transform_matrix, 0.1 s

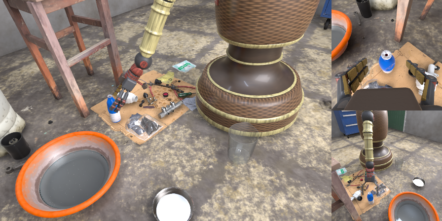R 706 61 126, 64 5 -77, 8 -100 0, 118. Camera 438 1004 828, 1 -77 -64, -100 4 -6
matrix: 0.765 0.085 0.638 0.706 0.065 -0.996 0.054 0.061 0.640 0.001 -0.768 0.126; gripper: 0.118

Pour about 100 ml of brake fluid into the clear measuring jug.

matrix: 0.766 0.085 0.637 0.722 0.066 -0.996 0.053 0.063 0.639 0.002 -0.769 0.107; gripper: 0.078
